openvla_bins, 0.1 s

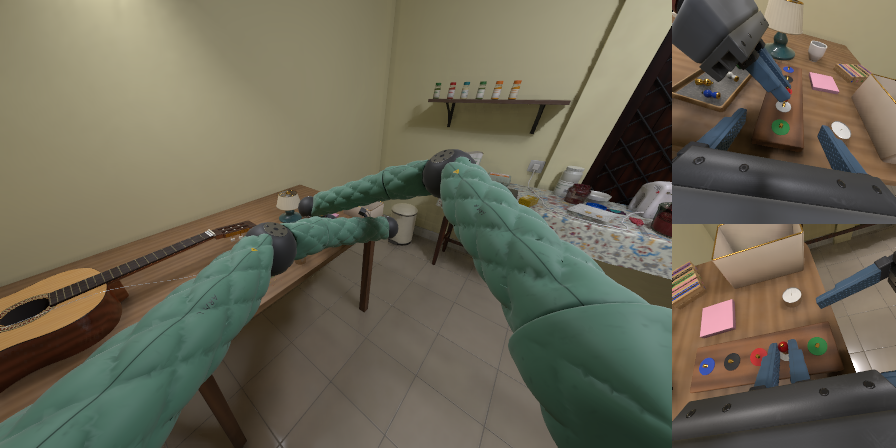R -7 4 1039, 46 32 83, 76 34 -55, 13. L 53 28 1008, -68 6 73, 67 -37 64, 100. Camera 581, 0 -87 -50

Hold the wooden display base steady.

128 128 128 128 128 128 20 128 133 131 128 128 128 232
